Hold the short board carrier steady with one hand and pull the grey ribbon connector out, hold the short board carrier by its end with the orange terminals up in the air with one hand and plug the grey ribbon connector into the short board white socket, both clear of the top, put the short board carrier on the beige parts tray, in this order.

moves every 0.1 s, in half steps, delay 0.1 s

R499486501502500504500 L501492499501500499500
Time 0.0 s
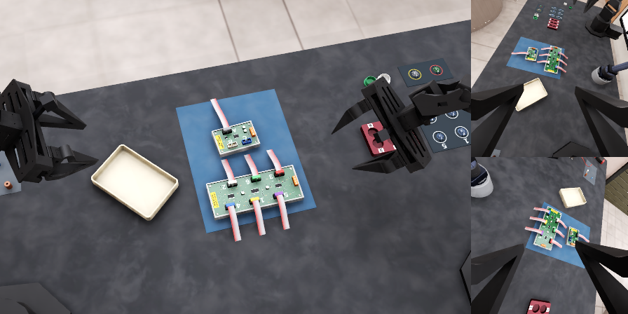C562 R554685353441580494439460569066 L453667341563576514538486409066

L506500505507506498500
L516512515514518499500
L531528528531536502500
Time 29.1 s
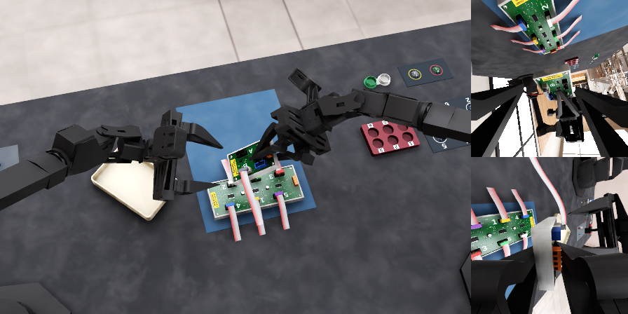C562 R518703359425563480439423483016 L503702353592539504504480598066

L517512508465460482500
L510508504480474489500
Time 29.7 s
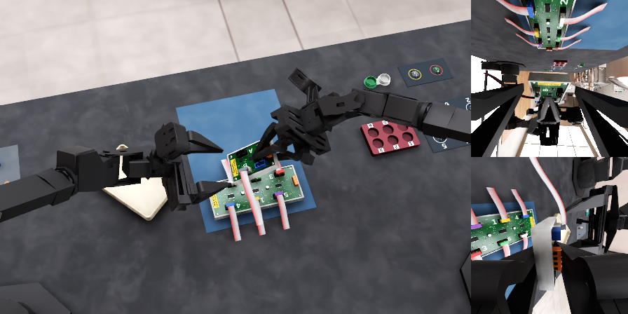C562 R518703359425563480439423483016 L506704355593532519480500598066

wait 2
L507486501502502491500
L514492505501504490500
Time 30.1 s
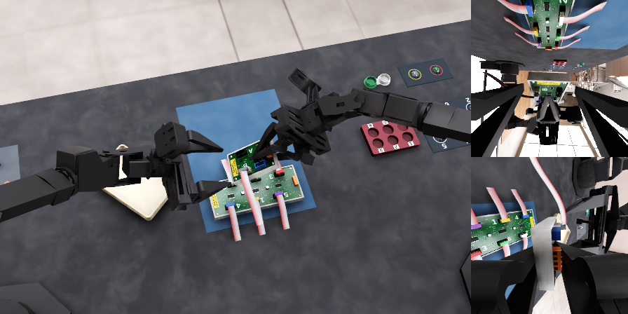C562 R518703359425563480439423483016 L506704355593532519480500598066

L523498505501506487500
L530504509500506489500
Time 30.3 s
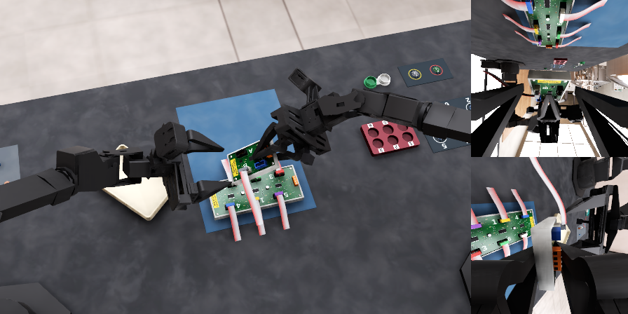C562 R518703359425563480439423483016 L506704355594530518481500598066

L532500510
L529498510501502496500
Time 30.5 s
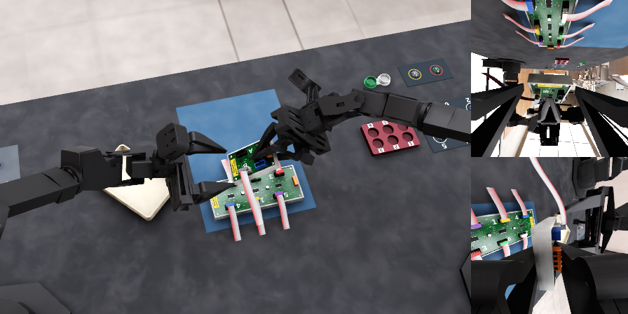C562 R518703359425563480439423483016 L507705355594528517482501598066

hold
L516492506
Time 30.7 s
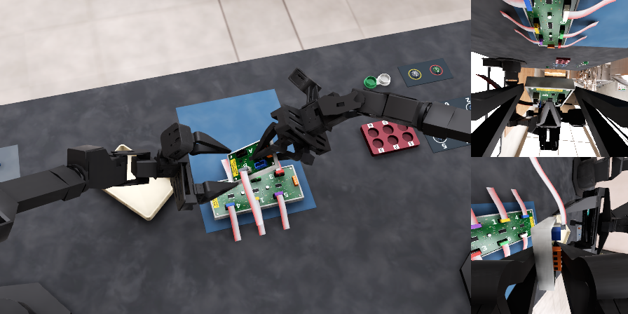C562 R518703359425563480439423483016 L509706356595527516483501599066

L510490507
hold
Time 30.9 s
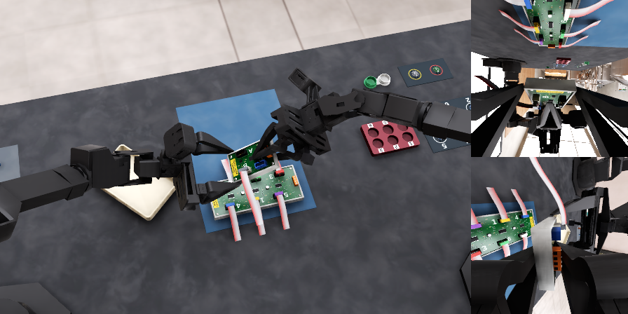C562 R518703359425563480439423483016 L510706356595527516483501599066

hold
L504482504504500496460
L504478501503500494460
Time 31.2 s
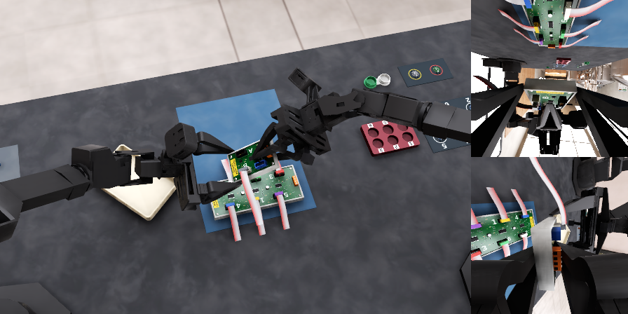C562 R518703359425563480439423483016 L511706356595527516483501599066

L504476501503500494460
L504476501503500494490
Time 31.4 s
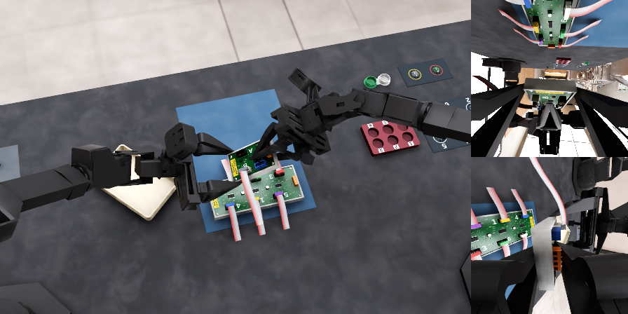C562 R518703359425563480439423483016 L510706356595527516483501599060

L504476501503500494490
L504476501504500496490
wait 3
R496472504503500506540
R496478504503500506540
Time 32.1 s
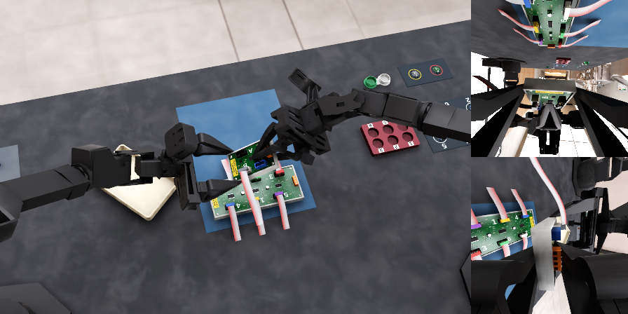C562 R518703359425563480439423483016 L510706356595527516483501599059

R496478504503500506540
R496478504503500506540
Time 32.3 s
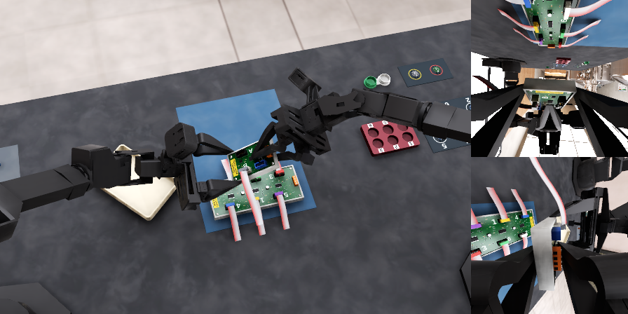C562 R518703359425563480439423483025 L511706356595527516483501599059

hold
R499478504
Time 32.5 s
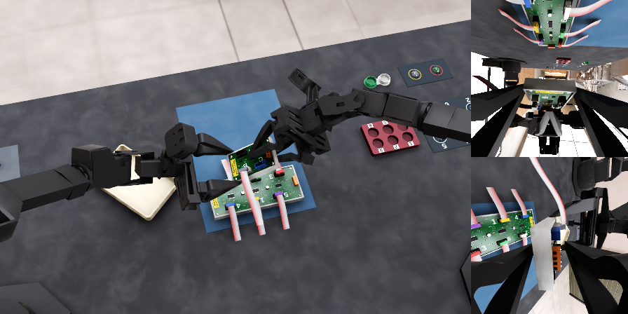C562 R518703359425563480439422482043 L511706356595527516483501599059

R507468504
R519454504
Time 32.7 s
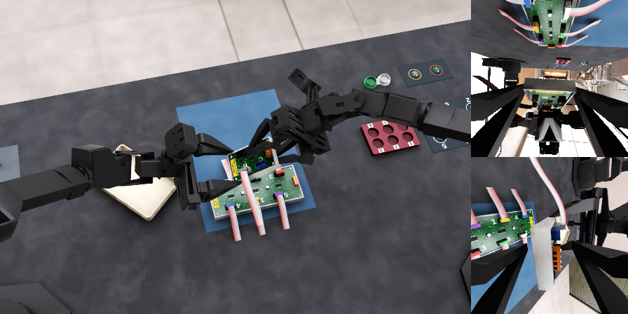C562 R518703359425563480439422482061 L511706356595527516483501599059

R536440506
R554422506 L501478501
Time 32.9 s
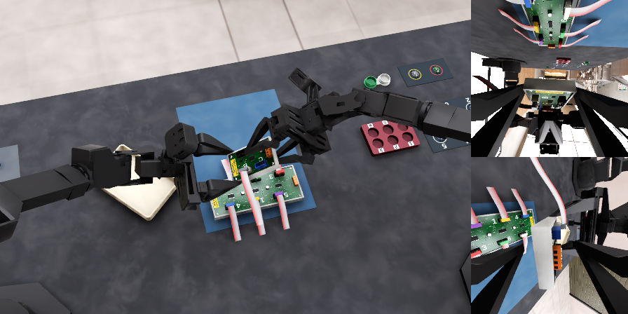C562 R519703359425563480439423483065 L511706356595527516483501599059

R575406507506500508500 L490482505506506497500
R595400509 L475488507507514498500
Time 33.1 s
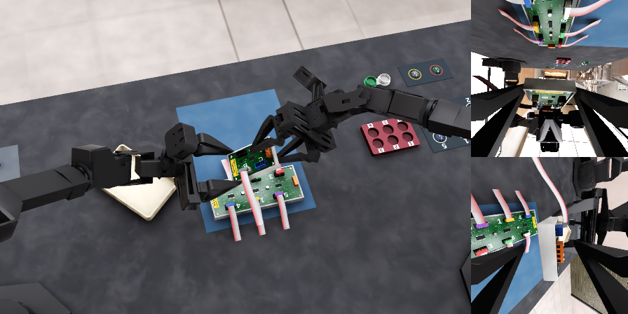C562 R522701360426564480439423483065 L511706356595527516483501599059

R619402512 L444492514514526502500
R639406514 L417494519520536505500
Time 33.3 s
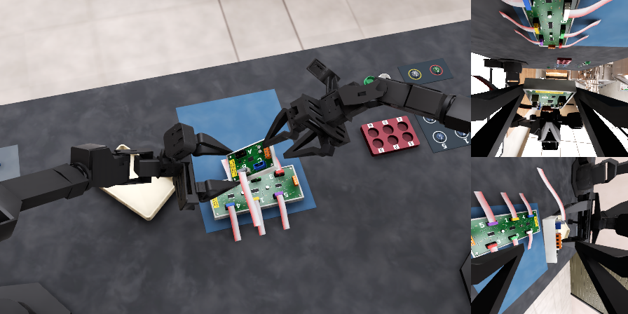C562 R528696361425563480439423483065 L509706356595527514486500599059

R656414514507500507500 L391500524523546513500
R665420513 L372504526525552520500
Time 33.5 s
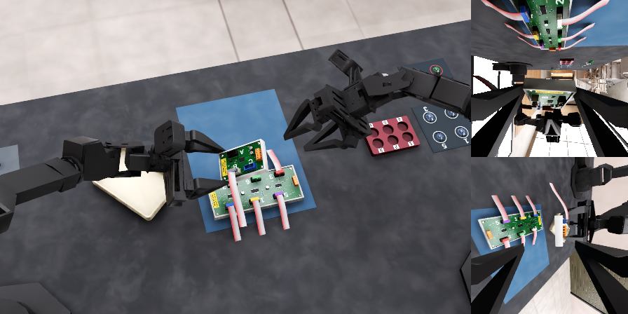C562 R537691362425563480439422483065 L504707356596529507494496600059

R660426512 L358510527521554530500
R649434510 L351514529517552538500
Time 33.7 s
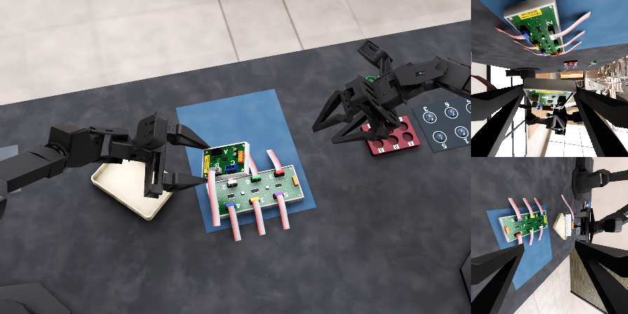C562 R549687364425563480440422482065 L495707357594533496508490599059

R622444506 L348518529512550546500
R593454502 L350524527508546553500
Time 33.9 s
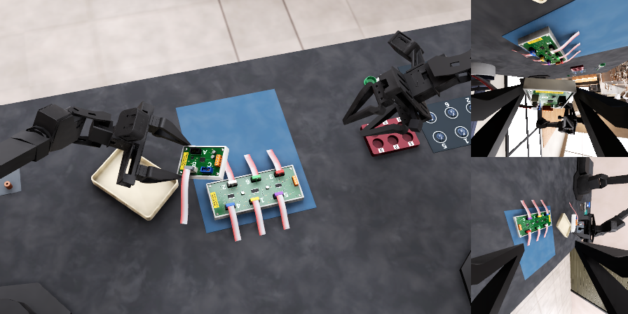C562 R560683365425563480440422482065 L485709359589542484524487596059

R558464499 L358530527502540557500
L372534524499534557500
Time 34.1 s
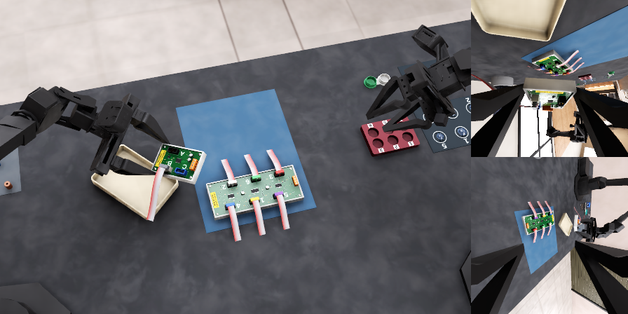C562 R568681366424562480440422482065 L473711360580554474538489592059

R513482498503500503500 L399532521499526548500
R503486500 L426526516499518537500
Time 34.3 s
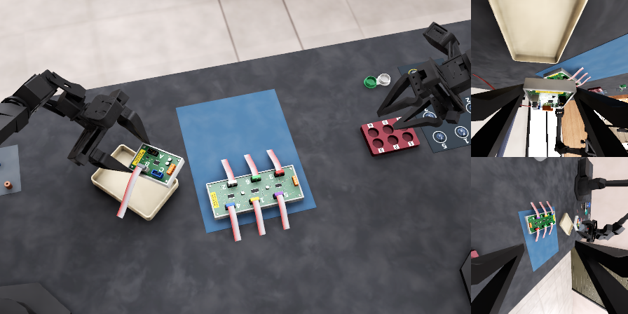C562 R571680366424562480440422482065 L463714361568565466548496588059

R500488500 L455514513
R500488500503500503500
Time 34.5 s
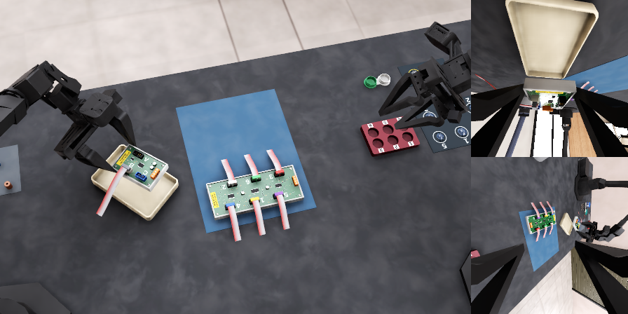C562 R572680366424562480440422483065 L456717362558572461553503585059

L492492509503502503500
L499484507506500500500
